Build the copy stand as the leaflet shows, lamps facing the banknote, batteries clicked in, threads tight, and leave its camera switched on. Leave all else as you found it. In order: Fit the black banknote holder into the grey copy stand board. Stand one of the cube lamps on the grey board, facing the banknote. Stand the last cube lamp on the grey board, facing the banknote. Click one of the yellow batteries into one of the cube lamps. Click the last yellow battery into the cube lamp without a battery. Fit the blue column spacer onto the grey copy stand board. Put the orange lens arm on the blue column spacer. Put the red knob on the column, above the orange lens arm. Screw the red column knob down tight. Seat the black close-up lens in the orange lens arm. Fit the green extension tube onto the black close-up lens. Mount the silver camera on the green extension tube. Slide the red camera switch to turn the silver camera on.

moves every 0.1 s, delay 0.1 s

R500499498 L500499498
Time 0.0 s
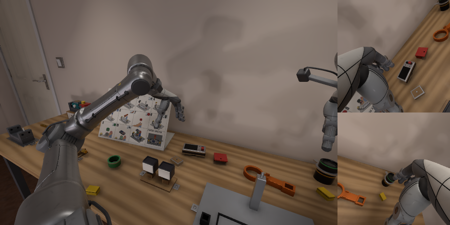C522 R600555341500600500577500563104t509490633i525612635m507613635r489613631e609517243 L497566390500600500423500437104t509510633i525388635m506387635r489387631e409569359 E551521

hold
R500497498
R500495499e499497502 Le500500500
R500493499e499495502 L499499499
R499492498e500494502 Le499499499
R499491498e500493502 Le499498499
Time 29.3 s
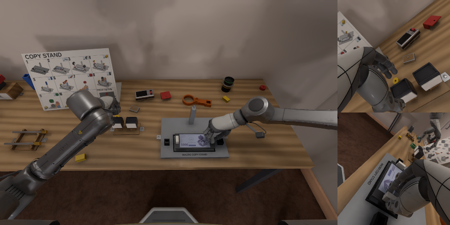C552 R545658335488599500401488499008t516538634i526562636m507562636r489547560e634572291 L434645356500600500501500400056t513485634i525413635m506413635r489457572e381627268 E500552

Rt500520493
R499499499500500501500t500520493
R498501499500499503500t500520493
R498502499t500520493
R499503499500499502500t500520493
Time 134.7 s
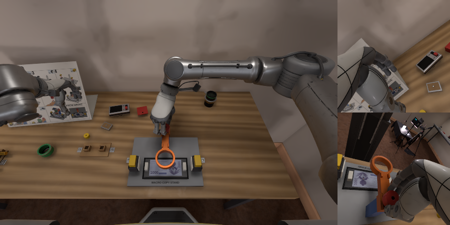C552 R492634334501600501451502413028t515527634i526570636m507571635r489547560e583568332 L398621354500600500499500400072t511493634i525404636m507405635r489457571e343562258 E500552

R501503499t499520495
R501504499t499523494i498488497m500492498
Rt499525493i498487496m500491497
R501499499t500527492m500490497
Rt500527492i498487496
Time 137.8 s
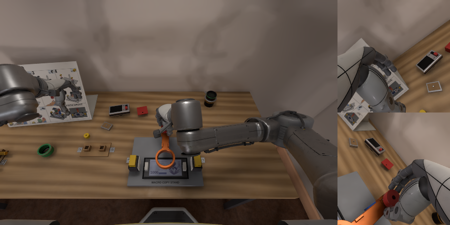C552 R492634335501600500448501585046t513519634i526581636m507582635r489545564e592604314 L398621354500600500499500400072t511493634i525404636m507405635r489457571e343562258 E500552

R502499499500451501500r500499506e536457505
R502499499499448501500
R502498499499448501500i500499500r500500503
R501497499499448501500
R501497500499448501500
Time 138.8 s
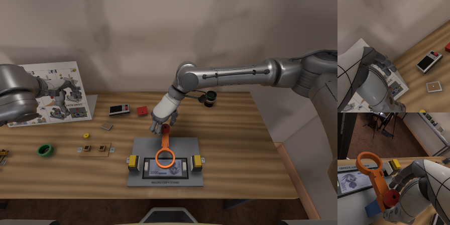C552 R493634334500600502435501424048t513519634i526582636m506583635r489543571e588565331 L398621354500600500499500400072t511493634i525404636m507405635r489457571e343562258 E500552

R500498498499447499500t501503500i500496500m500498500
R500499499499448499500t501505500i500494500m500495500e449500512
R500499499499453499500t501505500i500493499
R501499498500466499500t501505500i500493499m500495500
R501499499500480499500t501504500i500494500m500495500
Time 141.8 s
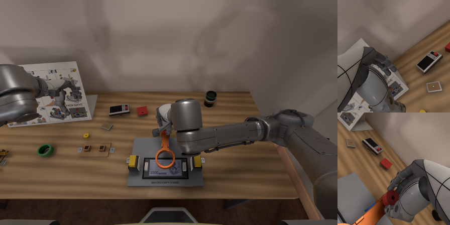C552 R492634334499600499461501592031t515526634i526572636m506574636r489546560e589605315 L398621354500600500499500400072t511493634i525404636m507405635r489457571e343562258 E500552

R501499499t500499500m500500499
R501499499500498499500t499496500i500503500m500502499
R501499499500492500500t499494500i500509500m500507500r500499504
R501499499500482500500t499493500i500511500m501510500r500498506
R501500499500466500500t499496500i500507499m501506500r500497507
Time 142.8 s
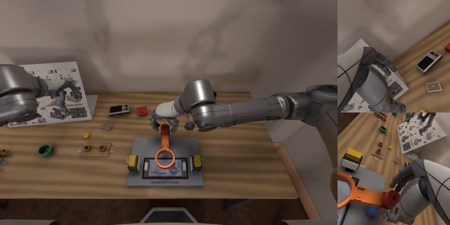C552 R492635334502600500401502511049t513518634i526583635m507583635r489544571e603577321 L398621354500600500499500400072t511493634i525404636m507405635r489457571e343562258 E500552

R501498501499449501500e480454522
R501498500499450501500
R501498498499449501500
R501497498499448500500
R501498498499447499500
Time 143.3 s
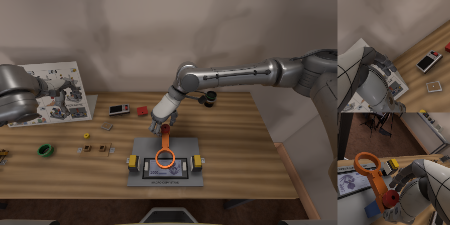C552 R492634334500600501432501426048t513518634i526583635m507583635r489544571e588565331 L398621354500600500499500400072t511493634i525404636m507405635r489457571e343562258 E500552

R500499498499447499500t500503500i500499501m500498501
R500499499499447499500t501505500i500496500m500496500e447500513
R501499499500450499500t501505500i500495500m500495500
R501498499500463499500t501505500i500495500m500495500
R501499498500477499500t501504500i500496500m500495500
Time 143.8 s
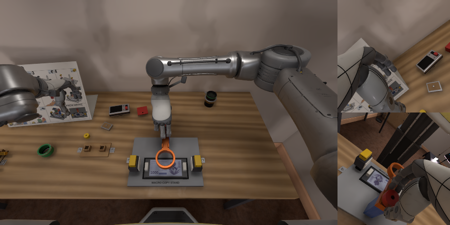C552 R493634334499600501514501401038t514524634i526578635m507578635r489544571e567565336 L399621354500600500499500400072t511493634i525404636m507405635r489457571e343562258 E500552

R502499498500489499500t501504500i500495500m500495500
Rt501504500i500495500m500495500
Rt500499500i500495500m500495500
Rt500499500i500495500m500495500
R501499499500502500500t500503500i499499500m500499500
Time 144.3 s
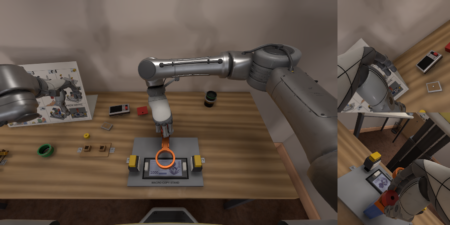C552 R493634334500600500523500403031t514525634i526572636m507571636r489544571e564565336 L399621354500600500499500400072t511493634i525404636m507405635r489457571e343562258 E500552

R501500500500508500500t502515497i499496499m499496498r500500498
R501501500500517500500t503524493i498492497m499492496r500500497e510500499
R502500499500532500500t503528491i498488496m499488495r500500497
R502500498500546500500t502526492r500500497
R502500498500552501500t502526492i499487496r500500497e547502489
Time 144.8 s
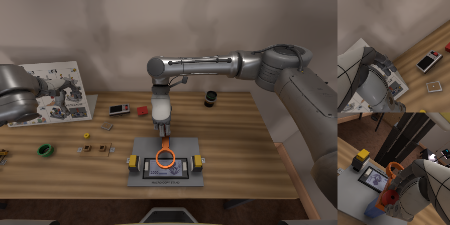C552 R493634334501600501478501402027t515528634i525572635m506570635r489544568e575565335 L399621354500600500499500400072t511493634i525404636m507405635r489457571e343562258 E500552

R502500498500553501500t502526492r500500497
R502500498500553501500t502526492r500500497
R502500498500553501500t502526492r500501497
R502500498500552501500t502526492r500501497
R502500497500550501500t502526492e532521480
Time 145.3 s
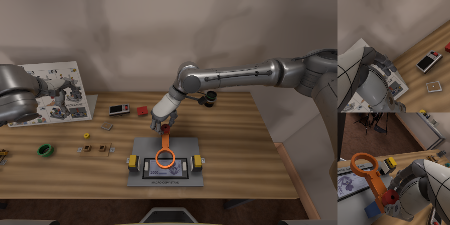C552 R492634335502600500407502464027t515528634i526572635m506570635r489545563e597564327 L398621354500600500499500400072t511493634i525404636m507405635r489457571e343562258 E500552

R501500497500550501500t502526492r500501498e526546476
R501500496501552501500t502526492
R501500496501553501500t502526492r499501499
R500500497501553501500t501526492r499501499
R500500497501553501500t501525492
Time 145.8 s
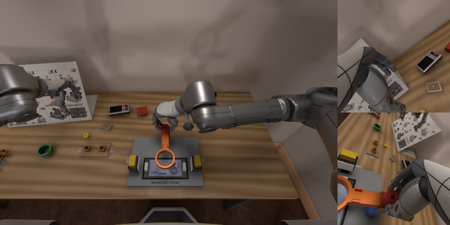C552 R492634335501600499416501555027t515528634i526572635m506571635r489546560e602590316 L398621354500600500499500400072t511493634i525404636m507405635r489457571e343562258 E500552

R499500497501551500500t501520495i498490498m500491497
R499499497501539500500t500507498i499497499m500497499
R499499497501524500500t500499500i500501500m500501500r500499501
R500500497501511499500
R500499498i500501500
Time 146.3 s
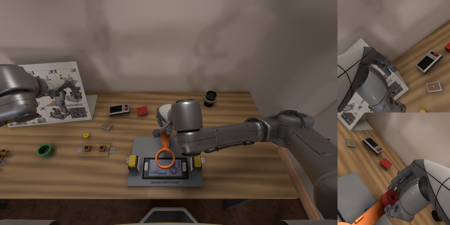C552 R492634334500600500462500592031t515527634i526574635m506573635r488546561e589606314 L398621354500600500499500400072t511493634i525404636m507405635r489457571e343562258 E500552

Rt500499500m500500499
R500499499500499500500t500498500i500503500m500502500
R500499499500493500500t499494500i500506500m500507500r501499503
R501499499500484500500t499492500i500508500m500511500r501499506
R502500499500469500500t499494500m500508500e529475502
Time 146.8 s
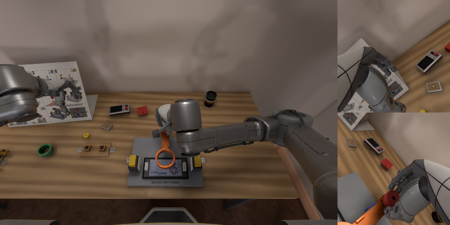C552 R492634335501600500451501587043t514521634i526580635m506580635r489544564e592603315 L398621354500600500499500400072t511493634i525404636m507405635r489457571e343562258 E500552

R502500498500455501500t500498500m501503500r500499506
R502499499500449501500r500499505
R502498499499448501500
R501498499499448501500
R501498500499448501500
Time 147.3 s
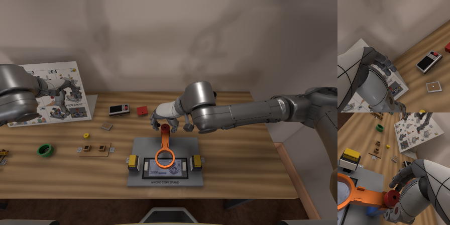C552 R492635334502600500401501515048t513519634i526583635m507583635r489543571e603578320 L398621354500600500499500400072t511493634i525404636m507405635r489457571e343562258 E500552

R502498501499449501500
R502497501499450501500
R500497499499449501500
R500497498499448500500
R500498498499448500500
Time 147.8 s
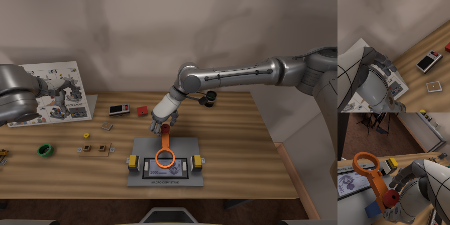C552 R493634334500600501430501429048t513519634i526583635m507583635r489543571e589563331 L398621354500600500499500400072t511493634i525404636m507405635r489457571e343562258 E500552

R500499498499447499500t500502500i500499500m500499500
R501499498499447499500t501505500i500495500m500495500
R501498499500448499500t501505500e451499510
R501499499500460499500t501505500i500495500m500495500
R501499499500474499500t501504500i500495500m500495500
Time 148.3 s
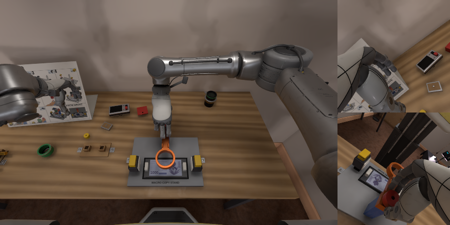C552 R493634334499600500512500401038t514524634i526577635m507578635r489543571e567565336 L399621354500600500499500400072t511493634i525404636m507405635r489457571e343562258 E500552

R501499499500487499500t501504500m500495500
Rt500499500i500495500m500495500
Ri500495500m500495500
Rm500498500
R501499499500501500500t500504499i499499499
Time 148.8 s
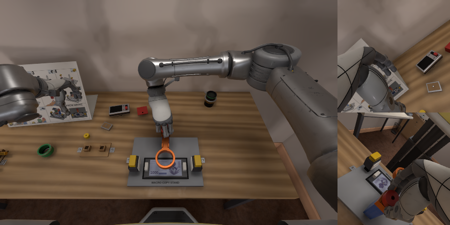C552 R493634334500600500523500403032t514524634i526571636m507572636r489543571e564565337 L399621354500600500499500400072t511493634i525404636m507405635r489457571e343562258 E500552

R501500499500507500500t501515497i499495499m499495498r500500498
R501500499501515500500t502524494i498490497m499490496r500500497e510499499
R501499498501529500500t502526492i498488496m499488495r500500497
R502499498500544500500t502525492i498488496r500500497e536500494
R502499498500551500500t502526492i498487496m500488495r500500497
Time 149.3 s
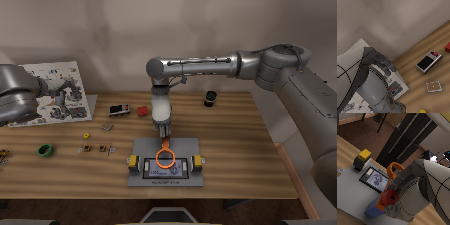C552 R493634334501600500481501402028t515527634i525570635m506571635r489543567e574564335 L399621354500600500499500400072t511493634i525404636m507405635r489457571e343562258 E500552

R502499498500552501500t502526493m500488496r500500497
R502499498500552501500t502526493r500501497
R502500499500552501500t502526492i499488497r500501497e541494485
R502500499501551501500t502526492r500501497
R502500498501549501500t501526492e532514482
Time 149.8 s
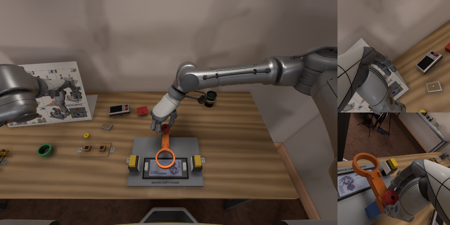C552 R492635335502600500409502459028t515527634i526570635m507571635r489544562e596562328 L398621354500600500499500400072t511493634i525404636m507405635r489457571e343562258 E500552

R501500497500549501500t501525492r500501498e530541477
R501500497500549501500t501525492
R501500497501550501500t501525492m499487495r500502499
R501500497501552500500t501525493
R501500497501553500500t501525493
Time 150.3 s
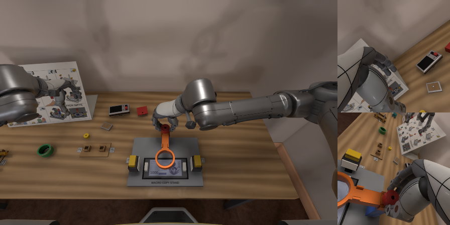C552 R492634334501600499412501548027t515527634i526570635m507571635r489547560e603587317 L398621354500600500499500400072t511493634i525404636m507405635r489457571e343562258 E500552

R500500497501553500500t501524493m500487495
R500499498501544500500t500511497i499494498m500494498
R500499497501530500500t500500499i500501500m499500500
R500499497501516499500t500499500m500501500
hold
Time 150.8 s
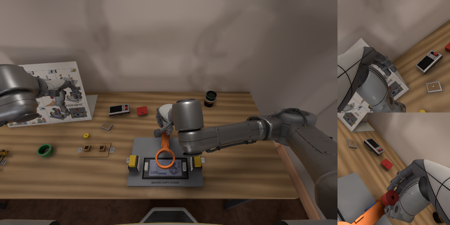C552 R492634334499600499461500592031t515526634i527572635m506574636r489547560e590604315 L398621354500600500499500400072t511493634i525404636m507405635r489457571e343562258 E500552

Rt500499500i500501500m500500499
Rt500499500i500501500
R501500499500495500500t499495500i500506500m500504500r500499501
R501500499500489500500t499493500i499509500m500509500r500498505
R502499499500476500500i499509500m500509500r500497507
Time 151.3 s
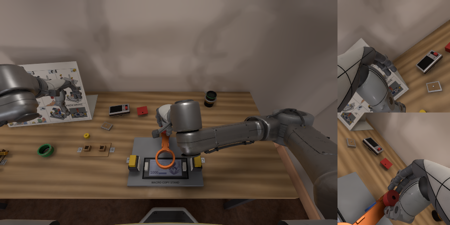C552 R492635334500600499455500589041t514522634i526578636m507579636r489546562e591603315 L398621354500600500499500400072t511493634i525404636m507405635r489457571e343562258 E500552

R502499499500460500500i499505500m500505500r500498507
R502499499500450500500t500499500m500501500r500499506
R502499499500448501500m500499500e526446511
R501498500499448501500
R501497500499449501500r500500501
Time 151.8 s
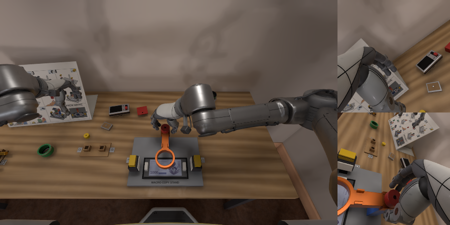C552 R492635334502600500403502523048t513518634i525583636m507583635r489543571e603579320 L398621354500600500499500400072t511493634i525404636m507405635r489457571e343562258 E500552

R501497501499451501500e486444522
R502498501499452501500
R501498500499452501500
R500497499499450500500
R500497498499448500500
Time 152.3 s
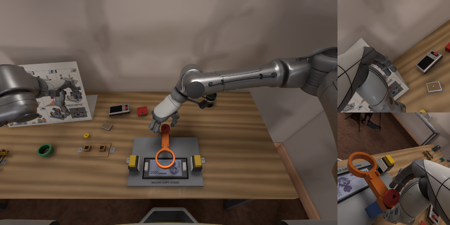C552 R493635335501600501422501438048t513518634i525583636m507583635r489543571e591562330 L398621354500600500499500400072t511493634i525404636m507405635r489457571e343562258 E500552

R500498498499447500500
R500499498499447499500t500503500i500497500m500497500
R500498498499447499500t501505500i500495500m500495500e448500512
R501498499500452499500i500495500m500495500
R501499499500466499500t501504500i500495500m500495500
